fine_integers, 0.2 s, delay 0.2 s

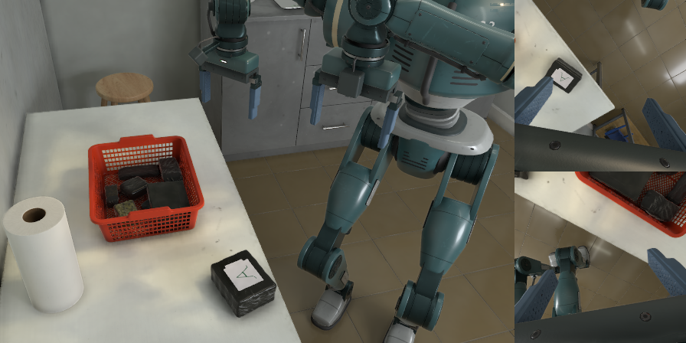R 321 -358 264, 0 0 -100, 0 -100 0, 110. L 412 -61 361, 0 0 -100, 0 100 0, 110. Camera 1080 141 769, -70 -39 -60, -52 85 6
32104,-35793,26449,31410,-32,23,11000,41205,-6068,36053,-1,-31415,-2,11000

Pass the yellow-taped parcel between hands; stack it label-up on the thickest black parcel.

32089,-36601,26053,31411,-168,23,7000,41205,-6068,36053,-1,-31415,-2,11000
